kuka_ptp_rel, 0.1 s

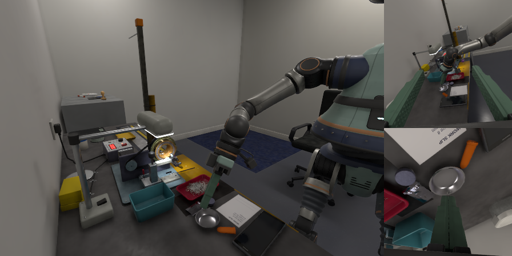R joints 43 42 -44 84 -143 70 -103, 596 -323 55, 52 -8 -85, 64 69 33, 0. L joints 42 35 -17 93 121 -76 116, 471 103 349, 2 -100 -7, -98 -1 -18, 80. Torso joints 284. Camera 906 -73 394, -69 -66 -30, -69 73 -1

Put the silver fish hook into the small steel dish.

R: PTP_REL {A1 -0.25, A2 -0.27, A3 -0.25, A4 -0.24, A5 -0.27, A6 -0.32, A7 0.29}
R: GRIP(1.8)
L: PTP_REL {A1 0.00, A2 -0.01, A3 0.00, A4 -0.05, A5 0.01, A6 -0.02, A7 -0.03}
